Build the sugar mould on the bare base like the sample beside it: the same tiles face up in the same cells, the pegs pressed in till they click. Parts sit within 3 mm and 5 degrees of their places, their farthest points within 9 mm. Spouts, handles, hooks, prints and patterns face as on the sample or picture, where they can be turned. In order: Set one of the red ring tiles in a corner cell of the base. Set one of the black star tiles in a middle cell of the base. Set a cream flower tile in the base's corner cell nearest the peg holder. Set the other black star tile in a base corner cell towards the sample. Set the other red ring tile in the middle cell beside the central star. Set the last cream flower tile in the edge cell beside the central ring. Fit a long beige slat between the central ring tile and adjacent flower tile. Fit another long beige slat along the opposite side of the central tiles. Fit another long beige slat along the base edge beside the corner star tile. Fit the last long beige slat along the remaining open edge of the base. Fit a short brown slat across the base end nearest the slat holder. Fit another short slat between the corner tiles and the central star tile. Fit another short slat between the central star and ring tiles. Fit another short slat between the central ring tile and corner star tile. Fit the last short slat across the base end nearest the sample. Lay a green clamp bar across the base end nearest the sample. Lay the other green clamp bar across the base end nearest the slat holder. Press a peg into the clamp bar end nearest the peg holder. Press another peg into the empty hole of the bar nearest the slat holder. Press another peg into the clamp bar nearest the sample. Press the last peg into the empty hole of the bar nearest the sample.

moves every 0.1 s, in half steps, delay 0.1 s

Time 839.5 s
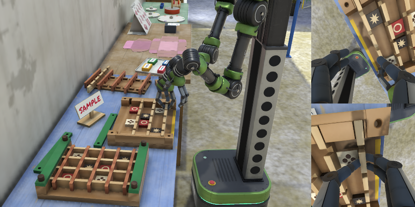C527 R516708645506600492599493490006t500488644i512511646m488511647e577663720 L524682610497600498421499561059t500539646i512462647m488462647e594678643

hold
R502502502t500520490i500481491m500479489
Rt500507497i500493497m500492497
Rt500499500i500501500m500501500
Rt500498500i500502500m500502500
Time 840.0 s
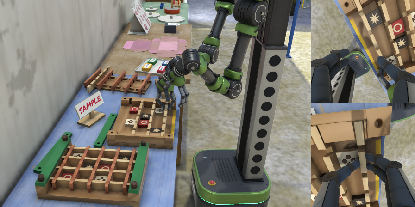C527 R515709645506600492599493490008t500487644i512512646m488512647e577663720 L524682610497600498421499561059t500539646i512462647m488462647e594678643

Rt500497500i500503500m500503500
hold
hold
R502480500i500502500m500503500
R503460505497502504500t500499501
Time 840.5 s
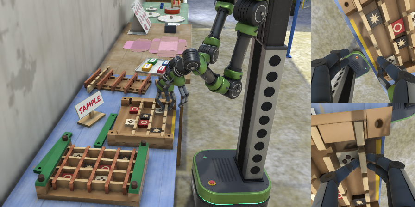C527 R515709646506600492599493490014t500484644i512515646m488515647e577663720 L524682610497600498421499561059t500539646i512462647m488462647e594678643

R501440515493512507500t500498501i500502501
R500436533488526510500i500502501
R495448554482546511500
R494468572480562510500
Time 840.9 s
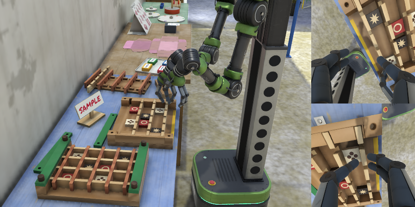C527 R515699648501599487598497481018t500482645i512517647m488517647e578664722 L524682610497600498421499561059t500539646i512462647m488462647e594678643

R494486580478570508500
R494496582476572507500
R492500584474574507500
R492500584474574507500
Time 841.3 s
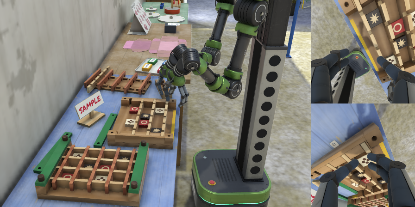C527 R513697662487596475582496442018t500482645i512517647m488518647e582670731 L524682610497600498421499561059t500539646i512462647m488462647e594678643

R492500584473572505500
R492500584471572502500
R492500584469572502500
R492500584467572502500
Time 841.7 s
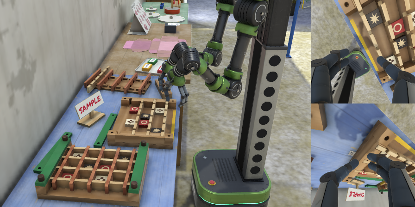C527 R511697676471590467549485414018t500482645i512517647m488518647e586675741 L524682610497600498421499561059t500539646i512462647m488462647e594678643

R493500584467570502500
R493502584465570501500
R491502586463568501500
R491502586461568500500
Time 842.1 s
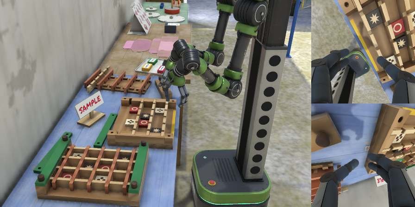C527 R510697691456582465509465407018t500482645i512517647m488518647e591678750 L524682610497600498421499561059t500539646i512462647m488462647e594678643

R491500586459566500500
R492500584459566500500
R491500586460566498500
R491500588458566496500
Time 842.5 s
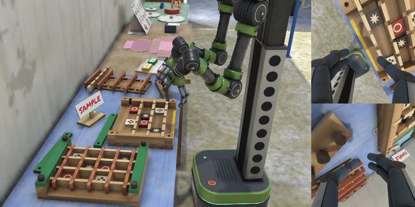C527 R507697706441574467473443422019t500482645i512517647m488518647e597680759 L524682610497600498421499561059t500539646i512462647m488462647e594678643

R491500588458566494500
R491500588459566492500
R490500590460566488500
R488498589460566488500
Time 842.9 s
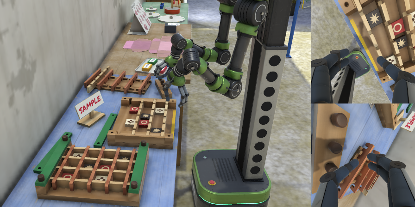C527 R505697722432569474445429456019t500482645i512517647m488518647e603681765 L524682610497600498421499561059t500539646i512462647m488462647e594678643

R488500589460566486500
R488498589460566486500
R488498589460566486500
R489500586462564486500
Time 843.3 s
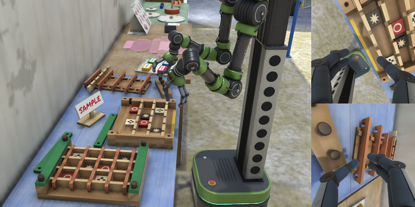C527 R503697738430570485430429500019t500482645i512517647m488518647e606681767 L524682610497600498421499561059t500539646i512462647m488462647e594678643

R494500560476544489500
hold
R500498508496506499500
hold
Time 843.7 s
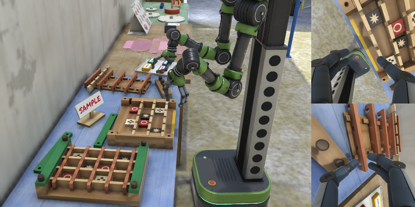C527 R502697748431572492429435527019t500482645i512517647m488518647e606681767 L524682611497600498421499561059t500539646i512462647m488462647e594678643

hold
R496498530487522493500
R492500562474546487500
R488498583467562483500
